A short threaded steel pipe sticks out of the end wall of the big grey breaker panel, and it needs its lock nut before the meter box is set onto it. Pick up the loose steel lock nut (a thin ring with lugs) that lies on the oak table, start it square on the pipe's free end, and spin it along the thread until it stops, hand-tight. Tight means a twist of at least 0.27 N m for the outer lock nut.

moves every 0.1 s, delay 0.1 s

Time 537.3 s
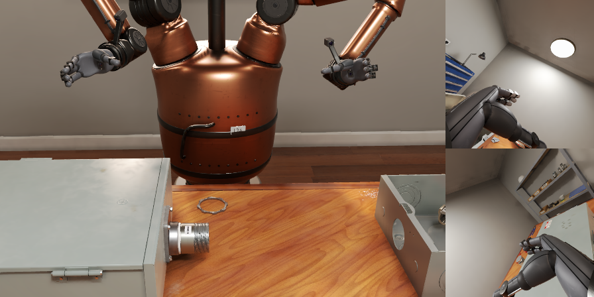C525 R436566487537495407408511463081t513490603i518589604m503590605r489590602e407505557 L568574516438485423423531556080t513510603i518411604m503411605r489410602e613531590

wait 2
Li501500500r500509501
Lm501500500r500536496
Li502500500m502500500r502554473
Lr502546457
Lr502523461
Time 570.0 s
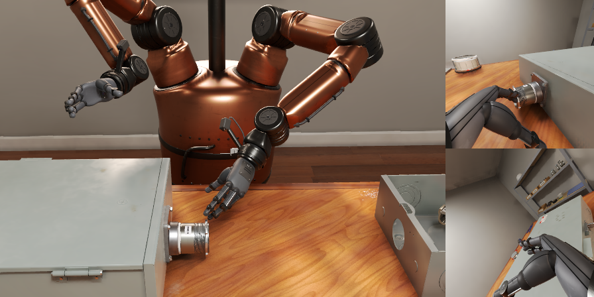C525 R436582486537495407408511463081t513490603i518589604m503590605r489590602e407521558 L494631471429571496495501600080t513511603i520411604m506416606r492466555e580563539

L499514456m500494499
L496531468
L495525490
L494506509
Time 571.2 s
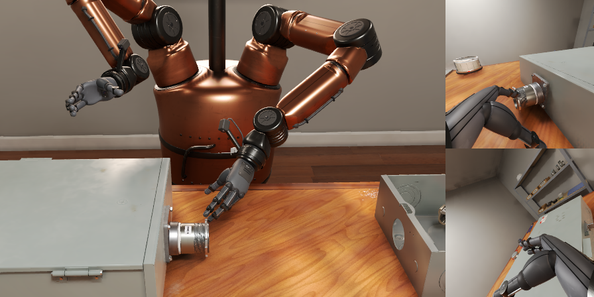C525 R436582487537495407408511463081t513490603i518589604m503590605r489590602e407521558 L494635472430571494493502600080t513511603i520411604m508407604r492466555e581569539

L506474470m499502500
L504489456m499496499
L500514456m500494499
L496531468
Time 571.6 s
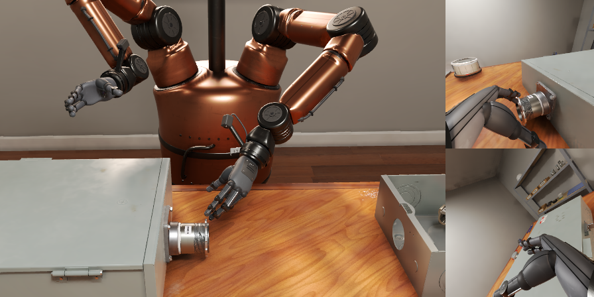C525 R436582487537495407408511463081t513490603i518589604m503590605r489590602e407521558 L495629461429571496495500600080t513511603i520411604m505415606r492466555e573560536

L494525490
L494506509m500499500
L497489519
L498481523
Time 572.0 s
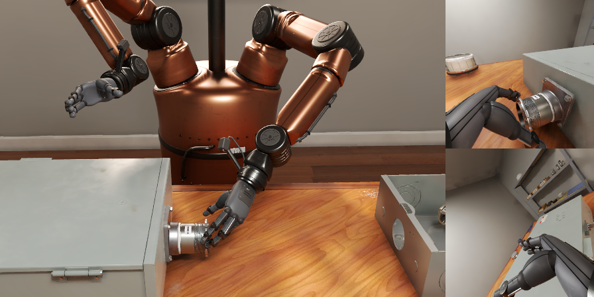C525 R436582486537495407408511463081t513490603i518589604m503590605r489590602e407521558 L493637455429571497495500600080t513510603i520411604m505409605r492466555e568567533

L497487531m501504501
L497499536m501506501
L497515534m501511502
L497523527m499515503
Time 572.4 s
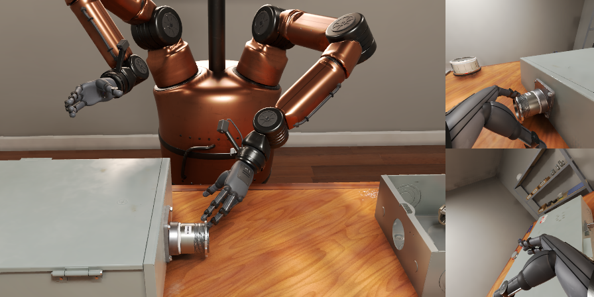C525 R436582487537495407408511463081t513490603i518589604m503590605r489590602e407521558 L493632466430571495494501600080t513511603i520411604m507400602r492466555e576564537

L500505512m497518504e506503503
L503481495m496521505
R499500500 L505475470m498505502
L503489456m499496500
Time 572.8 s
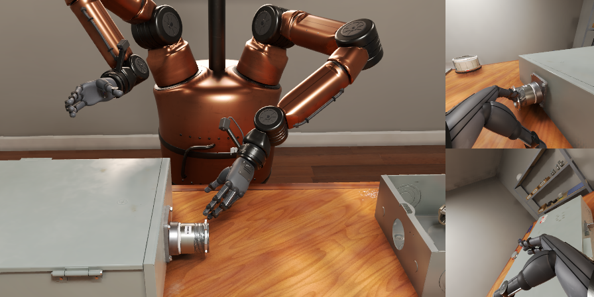C525 R436582486537495407408511463081t513490603i518589604m503590605r489590602e407521557 L494632471429571495494501600080t513511603i520411604m506416605r492466555e580564539

L500513456m499493499
R500500499 L497531468
L494525490m500498500
L493506509
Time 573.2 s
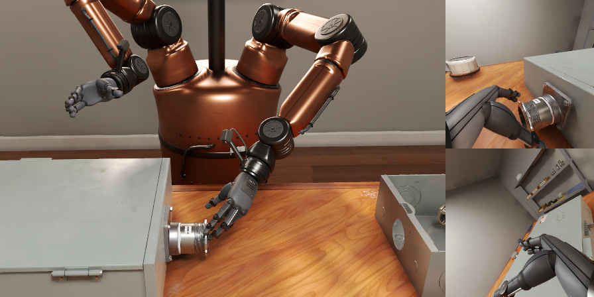C525 R436582487537495407408511463081t513490603i518589604m503590605r489590602e407521557 L494635454429571497495500600080t513510603i520411604m505411605r492466555e567565533

L496489519
R500499501 L498481524
L498487531m501506501
L497498536m501507501
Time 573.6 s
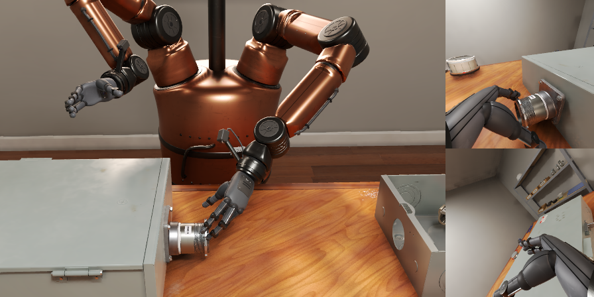C525 R436582487537495407408511463081t513490603i518589604m503590605r489590602e407521557 L493633459430571496494500600080t513511603i520410604m504405604r492466555e571564534

L497515535m500511502
L497524527m499515504e516527507
L500505512m497518505
L504482496m491526507
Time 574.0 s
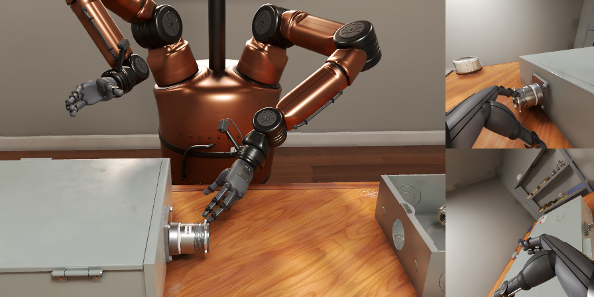C525 R436582487537495407408511463081t513490603i518589604m503590605r489590602e407521557 L493634471430571493493504600080t513511603i520411604m513394599r492466555e580570539

L504477472
L503486458m498499500
L501495469m500493499
L501498488m501492499
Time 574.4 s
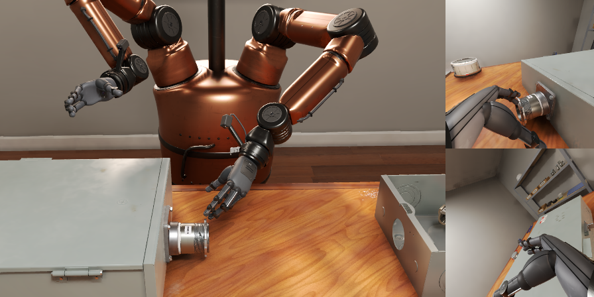C525 R436582487537495407408511463081t513490603i518589604m503590605r489590602e407521557 L494628462429571496495500600080t513511603i520411604m505419606r492466555e574560536

hold
hold
Lm500499500
hold
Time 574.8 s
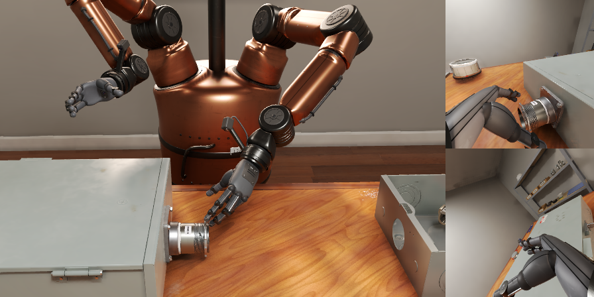C525 R436582487537495407408511463081t513490603i518589604m503590605r489590602e407521557 L495628459429571496495500600080t513510603i520411604m506411605r492466555e571559535

L499503499
L498518489
L496532481
L494524491
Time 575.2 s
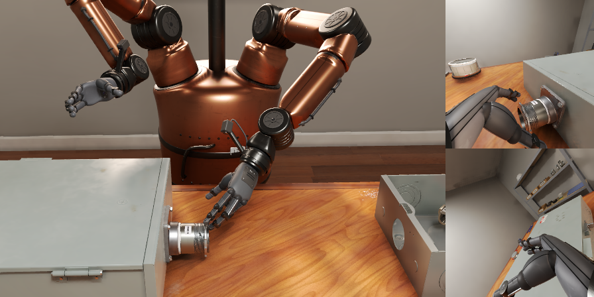C525 R436582487537495407408511463081t513490603i518589604m503590605r489590602e407521557 L494631457429571496495500600080t513510603i520411604m506411605r492466555e570561534

L493505508
L496488518
L498481523
L498487530m500506501
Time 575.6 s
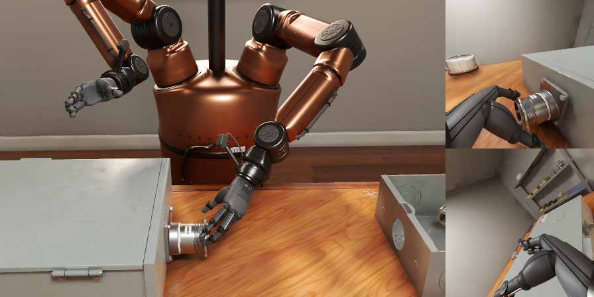C525 R436582487537495407408511463081t513490603i518589604m503590605r489590602e407521557 L493635457430571496495500600080t513510603i520410604m505405604r492466555e569566534

L497498536m501507502
L497514535m501511503
L497523527m499515504e514526506
L500505511m497516504e505501503
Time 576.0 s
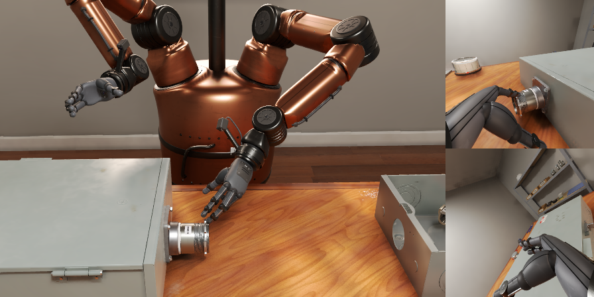C525 R436582487537495407408511463081t513490603i518589604m503590605r489590602e407521557 L493633469430571494493503600080t513510603i520411604m509401602r492466555e579566538

L503478492m497511503e495471499
L506473471m499502501e483464494
L504488456m499496499e468480486
L500515456m500494499e466506484
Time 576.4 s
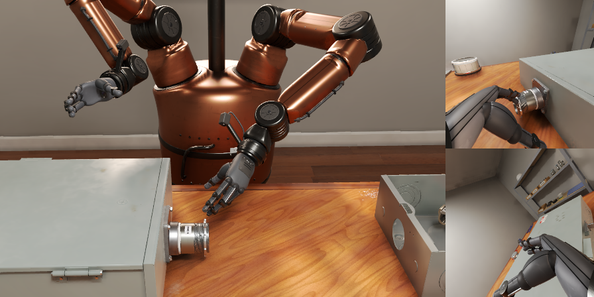C525 R436582487537495407408511463081t513490603i518589604m503590605r489590602e407521558 L494629467429571496495501600080t513510603i520411604m505417607r492466555e577561538

L496531468m500495499e473527486
L494524490
L494506509
L496489519
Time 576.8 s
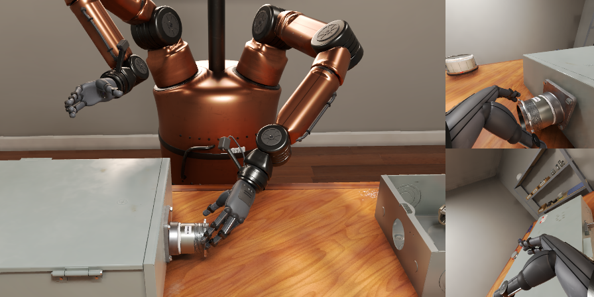C525 R436582486537495407408511463081t513490603i518589604m503590605r489590602e407521558 L493637454429571497495500600080t513510603i520411604m505411606r492466555e567567532

L498482523
L498487531m501506501
L497498536m502507501
L497515534m501511502
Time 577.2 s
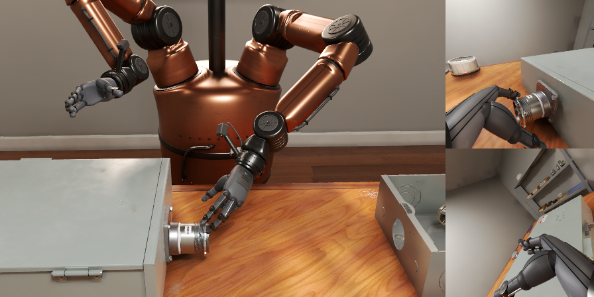C525 R436582487537495407408511463081t513490603i518589604m503590605r489590602e407521558 L492632463430571495494501600080t513510603i520411604m505402603r492466555e574564536

R500500500 L497523527m499515503
L500505512m497517504
L503479493m497513503
L506474471m498502501
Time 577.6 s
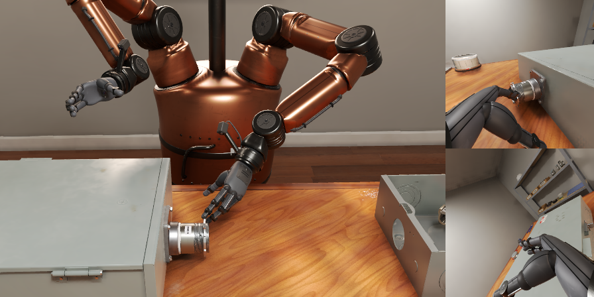C525 R436582487537495407408511463081t513490603i518589604m503590605r489590602e407522558 L492635472429571495494501600080t513510603i520411604m507413605r492466555e581569539

L504489456m499495500
L500514456m499493499
L496531468
L494524490
